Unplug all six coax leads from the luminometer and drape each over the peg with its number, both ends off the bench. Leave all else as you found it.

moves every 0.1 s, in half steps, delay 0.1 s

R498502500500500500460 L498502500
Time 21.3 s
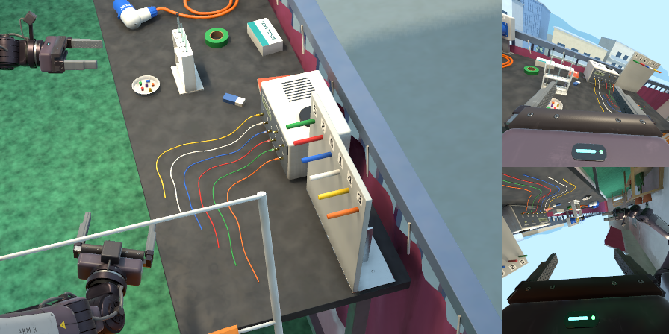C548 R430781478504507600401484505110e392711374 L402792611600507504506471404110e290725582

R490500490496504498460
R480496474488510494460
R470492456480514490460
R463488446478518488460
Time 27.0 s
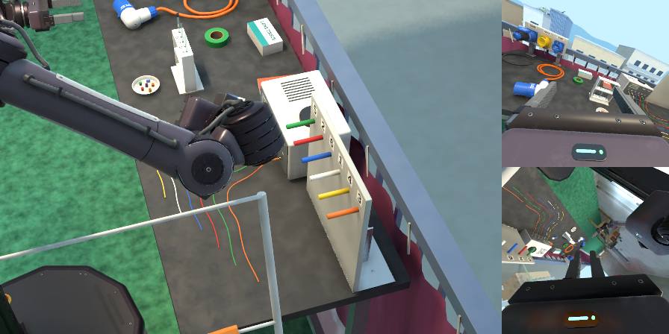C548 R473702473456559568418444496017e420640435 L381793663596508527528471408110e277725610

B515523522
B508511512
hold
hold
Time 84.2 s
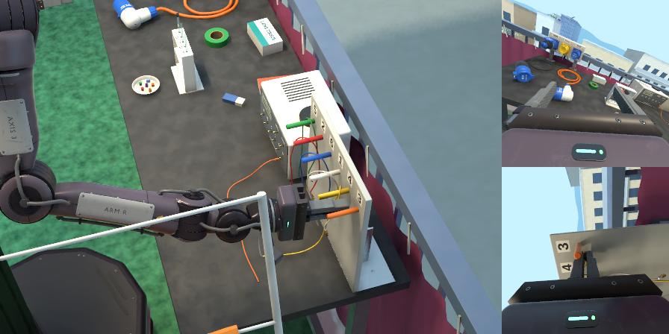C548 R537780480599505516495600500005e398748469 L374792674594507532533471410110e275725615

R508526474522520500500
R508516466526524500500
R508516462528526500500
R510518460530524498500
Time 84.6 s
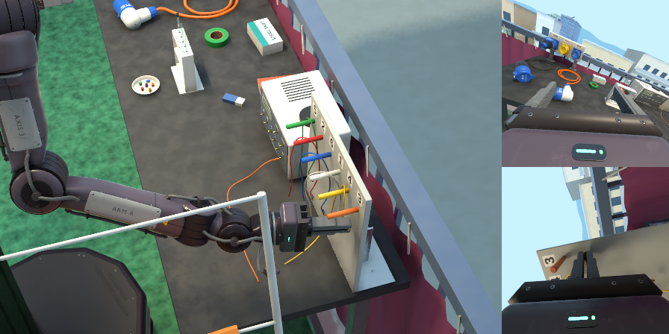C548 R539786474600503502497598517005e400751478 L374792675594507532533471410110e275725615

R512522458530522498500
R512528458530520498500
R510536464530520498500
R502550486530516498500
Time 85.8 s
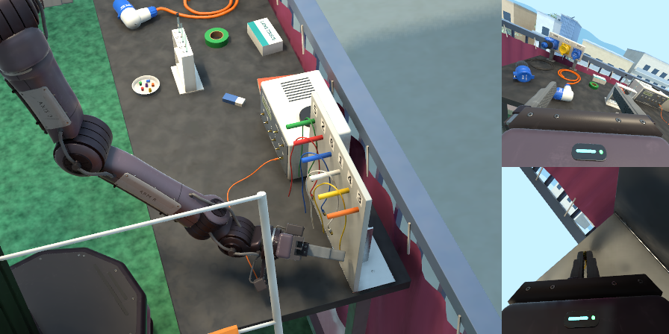C548 R537812477598505481507580559005e415752498 L374792675594507532533471410110e275725615

hold
hold
R500502498500500500519
hold
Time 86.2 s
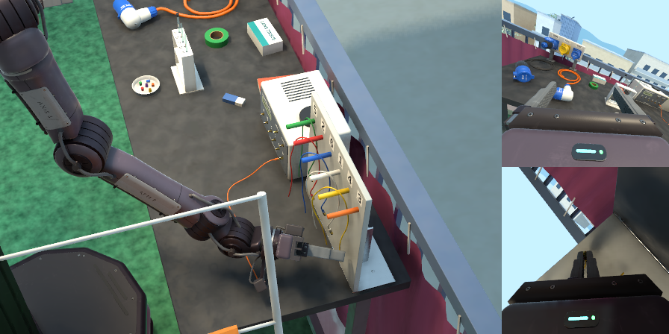C548 R537812477598505481507580559005e415752497 L374792675594507532533471410110e275725615

hold
hold
R496502498
R478502492494498504500
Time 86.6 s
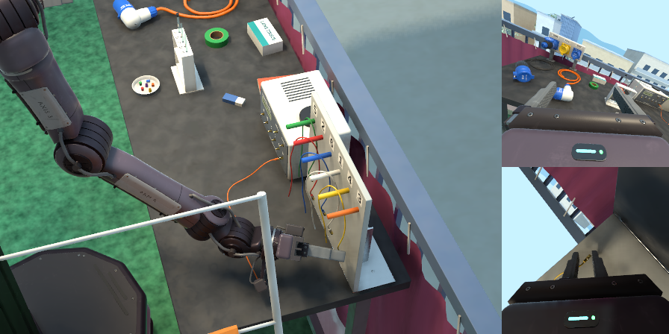C548 R537812477598505481507580559024e415752497 L374792675594507532533471410110e275725615

R456504484484494510500
R434502481474486518500e405510453
R422498485464480522500
R428496501458476524500
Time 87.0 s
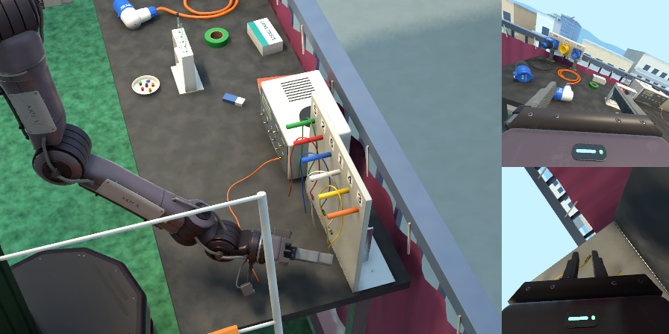C548 R526812474598513487494589546024e396754488 L374792675594507532533471410110e275725615

R446492519454472524500
R458488530452470525500
R462490536452468525500
R466490538454468524500
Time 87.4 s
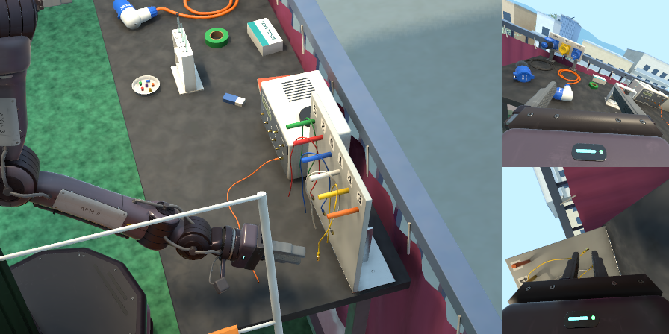C548 R514810478595530500470595509024e382749476 L374792675594507532533471410110e275725615

R466492542454468522493e479470440
R469494550454466520500
R473498556456464522500
R477500564458462522500
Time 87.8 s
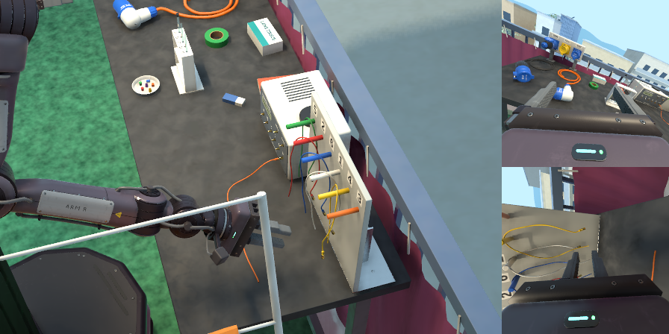C548 R507808489587548510458584466024e380744464 L374792674594507532533471410110e275725615

R479504570458460522500
R483506574458460520500
R485506580460460520500e554492477
R485508584462458522500e564496487
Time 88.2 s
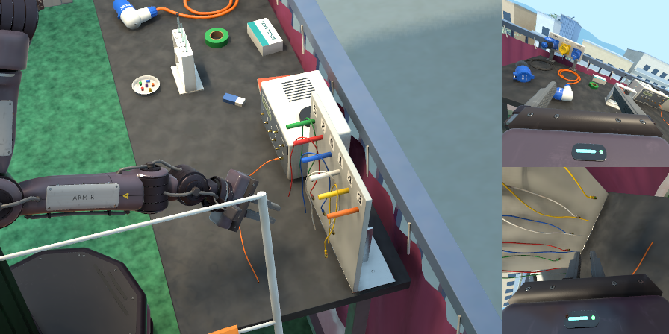C548 R503808505574566516462560429017e389741458 L374792675594507532533471410110e275725615

R485508586462458522500e570502501
R485508584460458520500
R485508582460458520500
R485508582462458522500
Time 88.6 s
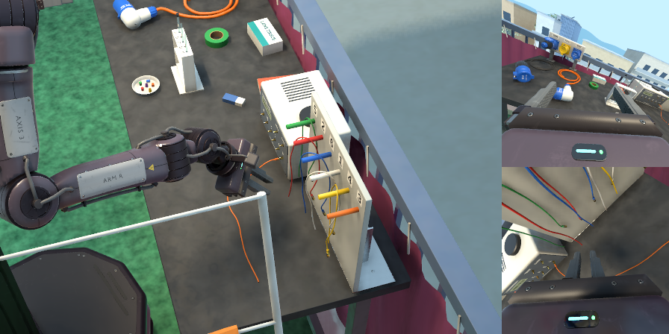C548 R500810525557581514482529406017e404743461 L374792675594507532533471410110e275725615

R487506582462458522500
R487508580462458522500
R491512578462458520500
R509528568468466516500
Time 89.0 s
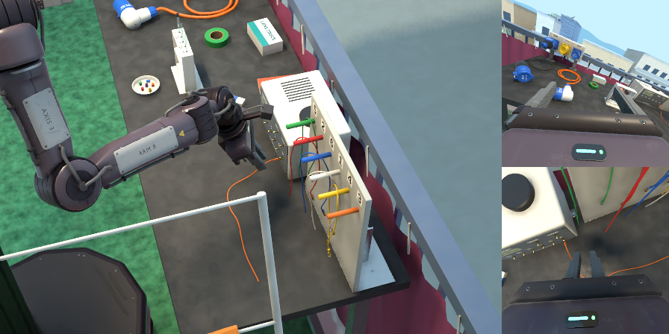C548 R497811543539592503511499401017e419747478 L374792675594507532533471410110e275725615

R527544552478476512500
R534548528490486508500
R534544508
R528536498
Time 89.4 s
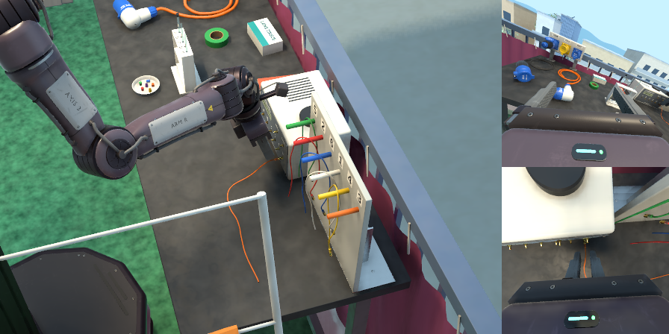C548 R503820553532595495528486405017e429746491 L374793675594507532533471410110e275725615

R518526498
R508514500
hold
hold
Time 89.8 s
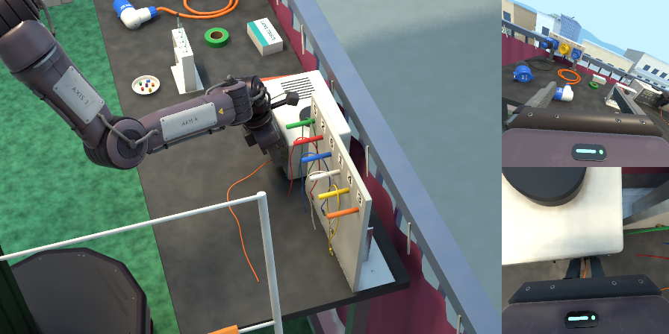C548 R506825553532595496528487405017e431745493 L374792675594507532533471410110e275725615

hold
hold
hold
R500502496500500500483
